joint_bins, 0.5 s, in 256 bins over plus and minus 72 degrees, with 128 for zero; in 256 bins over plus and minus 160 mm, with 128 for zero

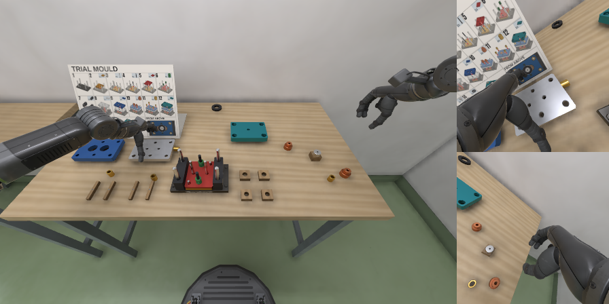R joints 123 73 -114 93 86 -60 21, 521 -440 205, 0 0 -100, 100 0 0, 43, tips 15 18 124, 23 75 125, 6 75 125, -10 40 66, -21 39 60. L joints 77 62 -83 96 65 -52 44, 552 307 53, -1 -14 -99, -100 0 1, 96, tips 15 36 107, 21 -129 107, 4 -130 109, -12 -128 107, -31 -119 90. Torso joints 298. Base. Head 0 46. Camera 91 -1 527, 67 0 -74, 0 -100 0

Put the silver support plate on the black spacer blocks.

128 128 128 128 128 128 128 114 128 128 128 128 128 128 128 128 128 128 128 128 128 128 128 127 126 124 126 126 131 130 255 130 128 127 128 128 128 128 128 128 128 128 128 129 125 124 128 128 128 128 128 128
